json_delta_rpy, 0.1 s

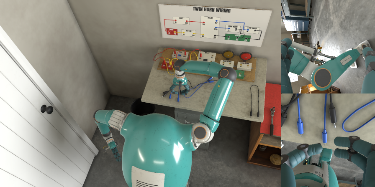R 411 -38 912, -23 1 -97, 26 -96 -7, 19, tips 0 -18 130, 12 18 130, -12 18 130. L 23 370 455, -68 -63 -38, 24 29 -93, 126, tips 0 75 145, 12 -74 147, -12 -74 147. Base. Camera -509 -291 2340, 50 29 -82, 29 -94 -16

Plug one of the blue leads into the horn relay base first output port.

{"right": {"position": {"x": -1.8, "y": 2.7, "z": -4.3}, "rotation": {"roll": -2.3, "pitch": -4.2, "yaw": -1.6}}}
